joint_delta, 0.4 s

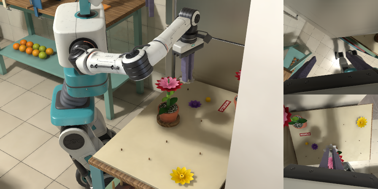R joints 116 51 -97 97 -72 102 -78, 453 -271 1081, 1 -1 -100, -82 -58 0, 14. L joints 146 55 -117 105 124 -103 46, 378 287 1155, 0 0 -100, 0 -100 0, 128. Torso joints 358. Base. Camera 145 -1532 1890, 8 82 -57, 99 -12 -3

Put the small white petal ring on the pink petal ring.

R510506517574532499584496 B500500500
